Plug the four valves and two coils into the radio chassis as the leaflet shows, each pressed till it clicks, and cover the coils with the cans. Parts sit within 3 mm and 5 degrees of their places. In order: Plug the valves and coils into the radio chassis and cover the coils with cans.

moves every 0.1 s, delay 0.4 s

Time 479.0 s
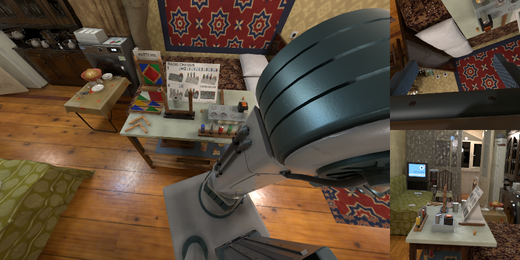C553 R603610318515563576408480534110e526518270

hold
B500500503
B500500510
B500500521
B500500532
B500500542
R500500501 B500500551
B500500559
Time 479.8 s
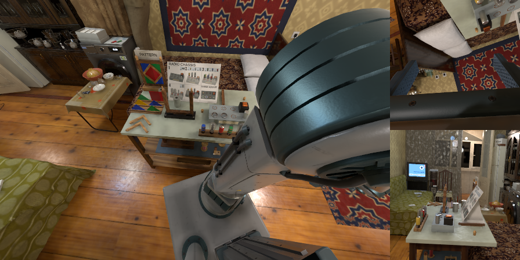C553 R603610318515563576408480534110e526518270

R499500501 B500500566
B500500572
B500500578
B500500582
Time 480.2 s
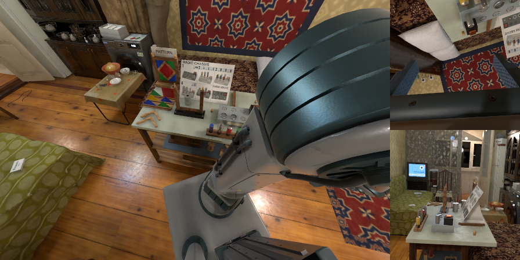C553 R603610318515563576408480534110e526518270

B500500585
B500500586
B500500586
B500500585
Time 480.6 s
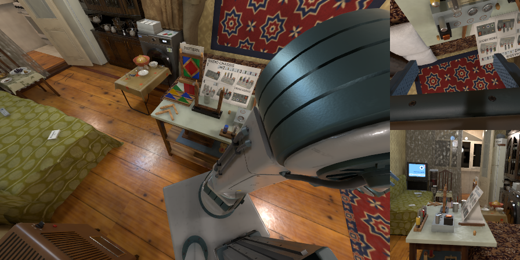C553 R603610318515563576408480534110e526518270

B500500582
B500500578
B500500572
B500500565
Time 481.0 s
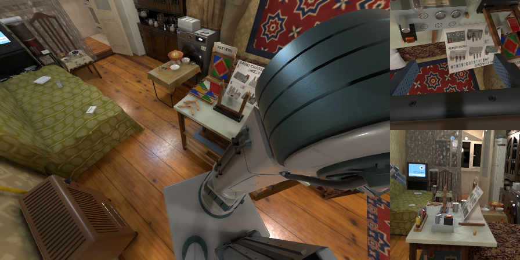C553 R603610318515563576408480534110e526518270

B500500558
B500500549
B500500540
R500500499 B500500530
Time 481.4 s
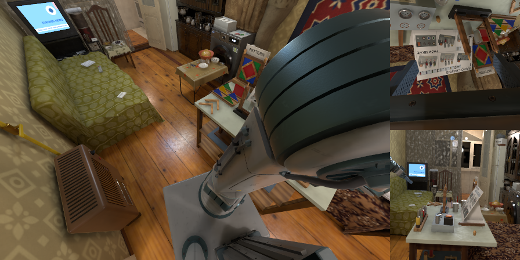C553 R603610318515563576408480534110e526518270

B500500520
R501500499 B500500509
B506500502
B518500499
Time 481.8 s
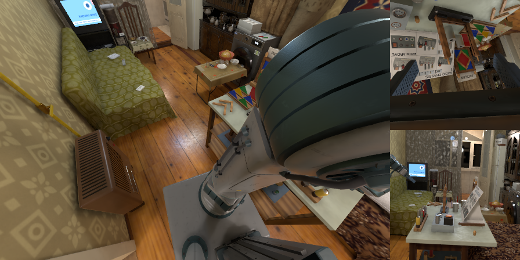C553 R603610318515563576408480534110e526518270

B533500499
B546500499
B556500500
B562500500
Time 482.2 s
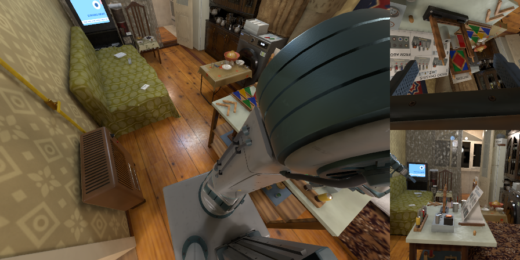C553 R603610318515563576408480534110e526518270

B563500500
B559500500
B552500500
B541500500
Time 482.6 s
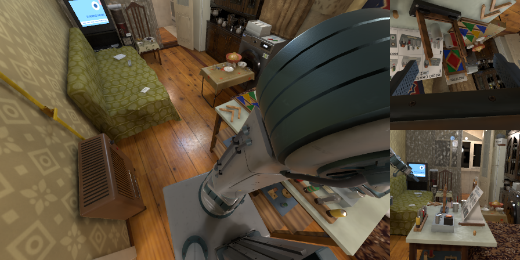C553 R603610318515563576408480534110e526518270

B527500500
B512500499
B502500495
B500500488
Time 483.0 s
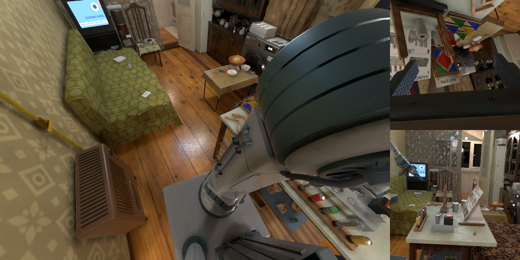C554 R603610318515564576408480534110e526518270

B502500478
B504500468
R500500500 B505500459
B506500452
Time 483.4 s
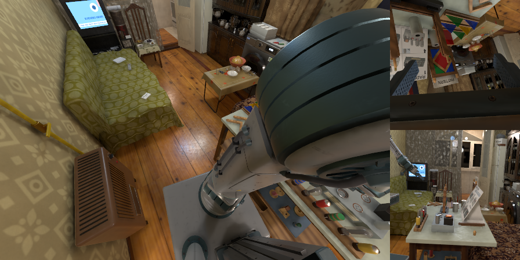C553 R603610318515563576408480534110e526518270

B507500445
B508499438
R501500500 B509499431
B510499426
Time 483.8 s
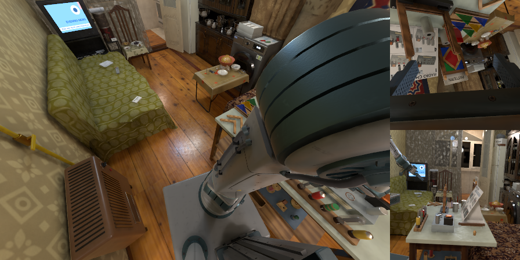C553 R603610318515563576408480534110e526518270

B511499422
B511499418
B511499414
R500500499 B511499412
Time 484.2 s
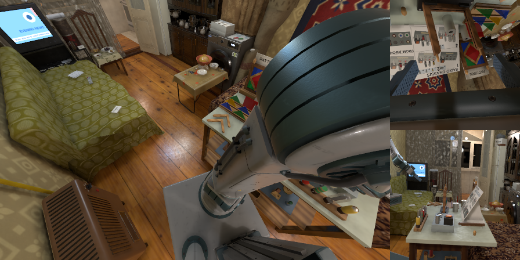C553 R604610318515563576408480534110e526518270

B511499412
B511499413
B511499414
B511499416
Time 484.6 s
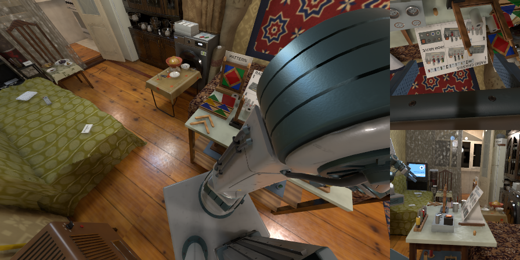C553 R604610318515563576408480534110e526518270

B510499419
B510499424
B509499429
R500500501 B509499435
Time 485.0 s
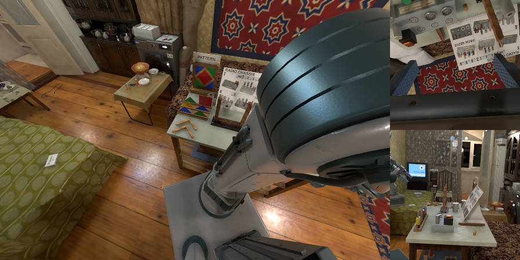C553 R604610318515563576408480534110e526518270

B507499442
B507499449
B505499457
B505499465
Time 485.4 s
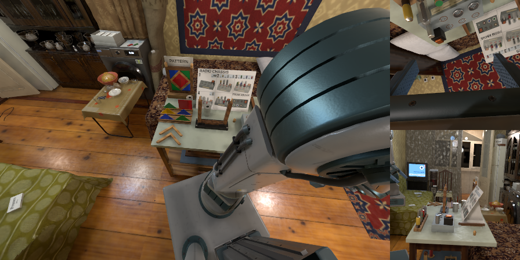C554 R604610318515563576408480534110e526518270

B503499474
R500500500 B502499483
R499500501 B501499492
hold
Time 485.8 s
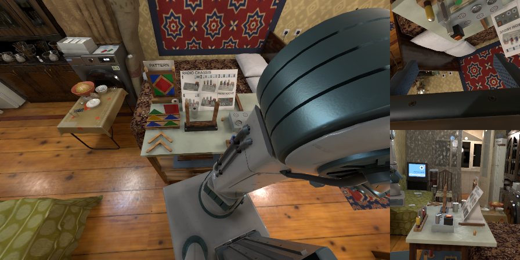C554 R604610318515563576408480534110e526518270

hold
hold
hold
R499503504498496501460 B500500500
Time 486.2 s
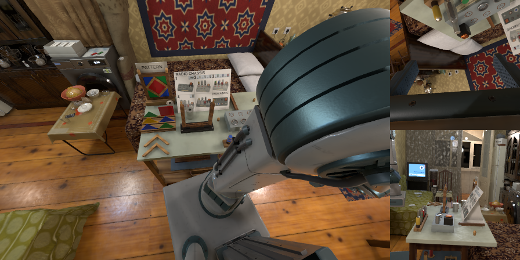C553 R603610318515563576408480534110e526518270

R498506508496491501460
R498511514494484501460
R497515518492478501481
R497520523489472501500
R496522526487468499500
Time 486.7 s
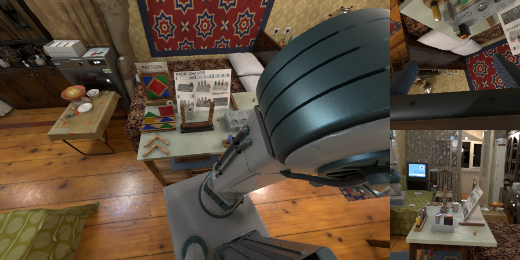C553 R603611319512565575407480531083e529518273

R496524527486466497500
R497523525487465495500
R498523525487465494500
R500523525488465492500
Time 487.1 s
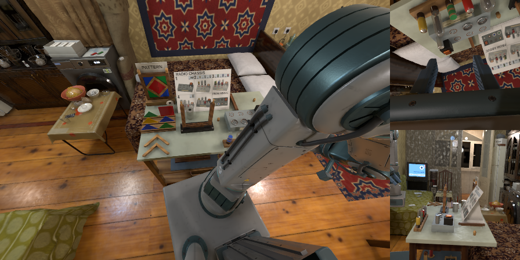C553 R602618327487574566402481501051e542520289

R500523525490465490500
R501522525492465489500
R502522525493465488500
R503522525495465487500
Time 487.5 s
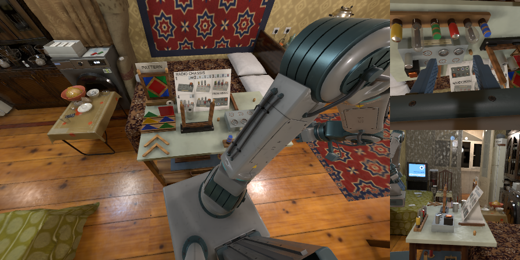C553 R601627337466586538411484457051e550526306

R504521526497465486500
R505520526499466486500
R505520527500466486500
R505520527502466486500
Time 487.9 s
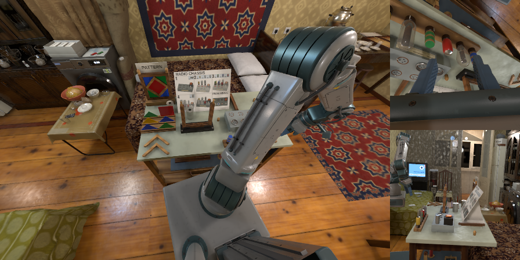C553 R601637347468594510441489420051e552532318

R504518524503469488500
R503514520504475490500
R502510515503481493500
R501507511502487495500
